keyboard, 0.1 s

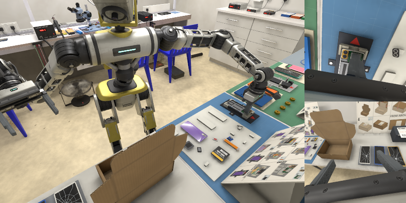R -352 359 365, 66 51 -55, -62 -5 -78, 110. L 493 575 657, 1 100 0, -80 0 -60, 0. Base. Camera 609, 0 62 79, 100 0 0

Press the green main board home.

L> r2
